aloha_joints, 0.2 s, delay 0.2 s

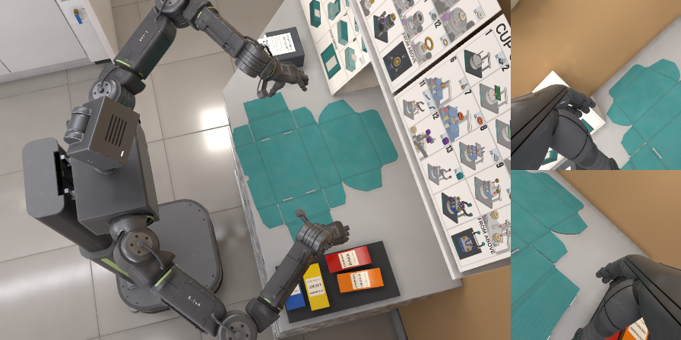R joints 67 54 -68 99 65 -66 38, 569 -230 105, -14 10 -99, 98 14 -13, 81, tips 13 -10 103, 18 89 104, 3 90 105, -11 90 102, -24 88 86. L joints 107 46 -90 109 72 -81 64, 547 154 281, 0 0 -100, -100 0 0, 81, tips 13 10 103, 18 -89 104, 3 -90 105, -11 -90 102, -24 -88 86. Torso joints 766. Base. Camera 306 -514 1534, 7 34 -94, 97 -23 -1
[1.861, 0.807, -1.564, 1.898, 1.254, -1.416, 1.115, 1.00, 0.013, 0.010, 0.103, 0.018, -0.089, 0.104, 0.003, -0.090, 0.105, -0.011, -0.090, 0.102, -0.024, -0.088, 0.086, 1.166, 0.948, -1.194, 1.723, 1.130, -1.159, 0.668, 1.00, 0.013, -0.010, 0.103, 0.018, 0.089, 0.104, 0.003, 0.090, 0.105, -0.011, 0.090, 0.102, -0.024, 0.088, 0.086, 0.766, 0.000, 0.000, 0.000]

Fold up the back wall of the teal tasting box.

[1.859, 0.808, -1.565, 1.900, 1.253, -1.415, 1.117, 1.00, 0.013, 0.010, 0.103, 0.018, -0.089, 0.104, 0.003, -0.090, 0.105, -0.011, -0.090, 0.102, -0.024, -0.088, 0.086, 1.276, 0.835, -1.349, 1.697, 1.046, -1.156, 0.677, 1.00, 0.013, -0.010, 0.103, 0.018, 0.089, 0.104, 0.003, 0.090, 0.105, -0.011, 0.090, 0.102, -0.024, 0.088, 0.086, 0.767, 0.000, 0.000, 0.000]
